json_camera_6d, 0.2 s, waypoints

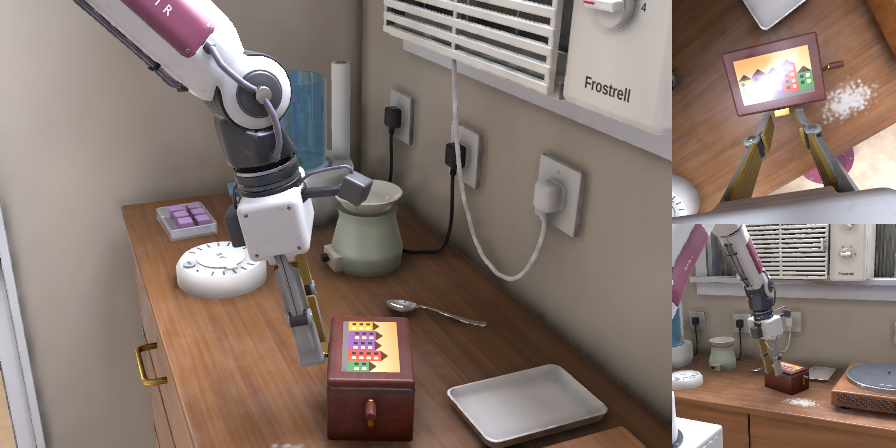R -28 123 833, 21 90 38, -3 39 -92, 34. Camera 527, 0 -92 -40
{"arm": {"position": [-0.028, 0.123, 0.833], "rotation": [0.978, -0.182, -0.106, -0.027, 0.392, -0.920], "gripper": 0.034}}

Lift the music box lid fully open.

{"arm": {"position": [-0.026, 0.125, 0.833], "rotation": [0.977, -0.185, -0.106, -0.025, 0.393, -0.919], "gripper": 0.034}}
